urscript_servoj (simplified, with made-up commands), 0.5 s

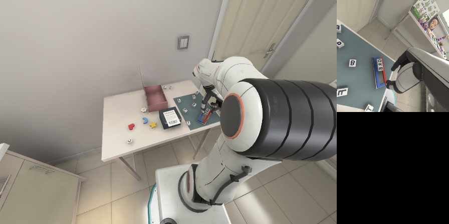R joints 15 -2 118 -54 79 60, 437 -197 90, -17 16 -97, 4 -98 -17, 24, tips 22 35 177, 22 99 178, 9 62 106, -14 57 94, -30 56 85. Torso joints 430. Base. Camera 17 142 633, 64 -12 -76, -18 -98 0
servoj([0.2690, -0.0415, 2.0678, -0.9338, 1.3755, 1.0396])
rq_move(210)
set_thumb([0.022, 0.035, 0.177])
set_index([0.022, 0.099, 0.178])
set_middle([0.009, 0.062, 0.106])
set_ring([-0.014, 0.057, 0.094])
set_little([-0.030, 0.056, 0.085])
set_torso([0.430])
set_base([0.000, 0.000, 0.0000])

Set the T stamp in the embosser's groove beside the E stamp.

servoj([0.2189, 0.1506, 1.8825, -1.0008, 1.8565, 1.3063])
rq_move(209)
set_index([0.022, 0.098, 0.178])
set_middle([0.009, 0.062, 0.105])
set_little([-0.030, 0.055, 0.084])
set_base([0.000, 0.000, 0.0001])
